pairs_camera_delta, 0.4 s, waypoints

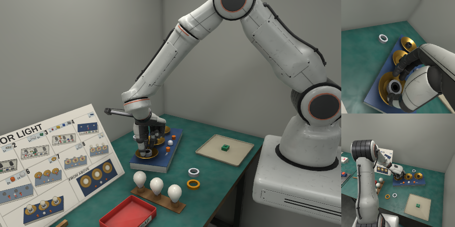R -102 144 1054, 0 93 38, 23 -37 90, 46, tips 21 32 177, 34 99 178, 9 100 177, -14 57 91, -30 56 80. Base. Camera 594, -1 -93 -37

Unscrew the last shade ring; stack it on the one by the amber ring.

position x=+2 y=+1 z=+0 rotation rx=+0.2 ry=+42.8 rz=+16.7 grip=+1 thumb thumb_x=+0 thumb_y=+0 thumb_z=+0 index index_x=+0 index_y=+1 index_z=+0 middle middle_x=+0 middle_y=+0 middle_z=+0 ring ring_x=+0 ring_y=+0 ring_z=+2 little little_x=+0 little_y=+0 little_z=+3 | base forward=+0 left=+0 turn_left=+0.0
